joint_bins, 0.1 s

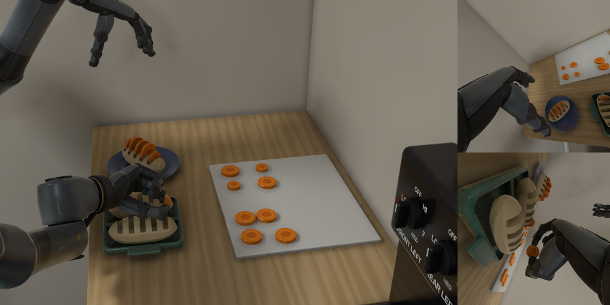R joints -5 69 -52 118 -64 -39 47, 468 -234 980, 81 -42 -41, 48 87 5, 13, tips 17 25 108, 26 65 109, 6 45 67, -13 41 60. L joints 31 -6 -32 117 -12 -115 35, 505 6 1188, 0 0 -100, -100 0 0, 96, tips 17 13 122, 29 -106 123, 6 -107 125, -18 -107 121. Torso joints 801. Base. Camera 26 -1090 1637, 48 72 -50, 83 -56 0

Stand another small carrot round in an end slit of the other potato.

127 128 128 126 122 129 133 28 128 128 128 128 128 128 128 128 128 128 128 128 128 128 128 128 128 128 128 255 128 128 128 128 128 128 128 128 128 128 128 128 128 128 128 128
